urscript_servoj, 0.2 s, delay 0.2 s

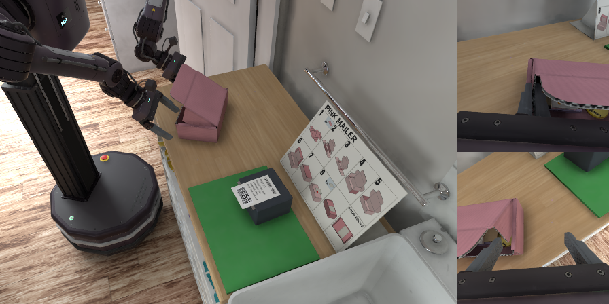R joints 115 46 -145 131 -25 -45 -29, 468 -155 122, 66 13 -74, 5 -99 -13, 100. L joints 91 27 -128 119 -47 -75 -10, 490 101 97, 85 1 -52, 1 -100 -1, 2. Torso joints 748. Base. Camera 784 -930 885, -12 66 -74, 98 17 0
servoj([1.9988, 0.8078, -2.5220, 2.2911, -0.4397, -0.7819, -0.5100]) # right
rq_move(23) # right
servoj([1.5819, 0.4741, -2.2396, 2.0824, -0.8117, -1.3162, -0.1829]) # left
rq_move(251) # left
set_torso([0.748])
set_base([0.000, 0.000, 0.0000])

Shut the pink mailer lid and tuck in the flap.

servoj([1.8945, 0.9089, -2.1576, 1.9761, -0.7423, -0.0287, -0.5549]) # right
servoj([1.5874, 0.4718, -2.2459, 2.0798, -0.8045, -1.3075, -0.1804]) # left
rq_move(255) # left
set_base([0.000, 0.000, 0.0002])
